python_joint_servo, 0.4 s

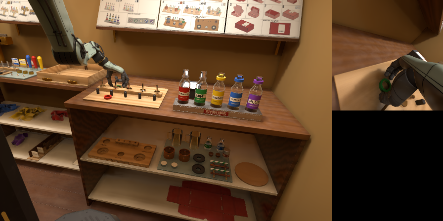R joints -50 25 63 -38 -80 79, 556 384 30, 3 -2 -100, 91 -42 3, 52, tips 20 21 149, 31 92 150, 8 91 150, -13 48 80. Torso joints 787. Base. Camera -76 -617 439, 66 60 -45, 69 -72 4
arm.servo_j([-0.877, 0.443, 1.104, -0.663, -1.396, 1.382])
arm.gripper.move(0.052)
arm.move_thumb(0.020, 0.021, 0.149)
arm.move_index(0.031, 0.092, 0.150)
arm.move_middle(0.008, 0.091, 0.150)
arm.move_ring(-0.013, 0.048, 0.080)
torso.move(0.787)
base.move(0.000, 0.000, 0.000)

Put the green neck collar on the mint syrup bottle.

arm.servo_j([-0.876, 0.442, 1.105, -0.663, -1.393, 1.383])
arm.gripper.move(0.041)
arm.move_thumb(0.020, 0.027, 0.149)
arm.move_index(0.031, 0.087, 0.150)
arm.move_middle(0.008, 0.086, 0.150)
